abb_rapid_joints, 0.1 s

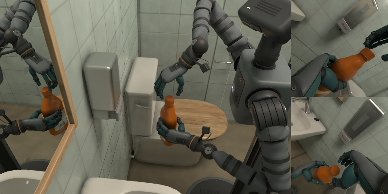R joints 135 26 -109 127 -93 62 -97, 366 2 1094, 0 -1 -100, 94 34 -1, 53, tips 15 13 124, 21 80 125, 4 81 125, -12 82 122, -27 83 109. L joints -22 24 -26 123 -42 -3 142, 365 2 954, 36 -93 0, -93 -36 0, 54, tips 15 -13 124, 20 -81 125, 3 -82 125, -13 -82 121, -28 -81 109. Torso joints 748. Camera 373 754 1696, 9 -77 -64, -99 -12 0
T_ROB_R: MoveAbsJ [135.4,26.5,-109.2,126.5,-93.2,61.9,-97.0], vmax, fine, tool0;
T_ROB_R: g_MoveTo 52.7;
T_ROB_R: Set_thumb [15.3,12.9,124.1];
T_ROB_R: Set_index [21.0,80.5,125.2];
T_ROB_R: Set_middle [4.1,80.8,124.9];
T_ROB_R: Set_ring [-12.4,81.6,121.7];
T_ROB_R: Set_little [-27.5,83.2,109.4];
T_ROB_L: MoveAbsJ [-22.3,24.0,-26.3,123.0,-42.0,-2.9,141.9], vmax, fine, tool0;
T_ROB_L: g_MoveTo 54.0;
T_ROB_L: Set_thumb [14.8,-12.6,124.5];
T_ROB_L: Set_index [19.8,-81.5,125.1];
T_ROB_L: Set_middle [3.5,-81.9,125.0];
T_ROB_L: Set_ring [-12.8,-82.1,121.5];
T_ROB_L: Set_little [-28.1,-81.0,109.3];
Set_torso [748.4];

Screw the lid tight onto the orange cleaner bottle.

T_ROB_R: MoveAbsJ [132.9,24.9,-111.0,127.9,-98.1,61.0,-93.5], vmax, fine, tool0;
T_ROB_R: g_MoveTo 52.6;
T_ROB_R: Set_thumb [14.6,12.8,123.8];
T_ROB_R: Set_middle [4.1,80.8,124.8];
T_ROB_R: Set_ring [-12.5,81.5,121.7];
T_ROB_R: Set_little [-27.5,83.3,109.4];
T_ROB_L: MoveAbsJ [-22.3,24.2,-26.4,123.3,-41.9,-3.2,141.9], vmax, fine, tool0;
T_ROB_L: g_MoveTo 39.6;
T_ROB_L: Set_thumb [20.4,-59.4,108.5];
T_ROB_L: Set_index [20.0,-54.9,119.4];
T_ROB_L: Set_middle [3.9,-67.5,122.0];
T_ROB_L: Set_ring [-12.5,-75.8,121.0];
T_ROB_L: Set_little [-27.6,-79.3,109.4];
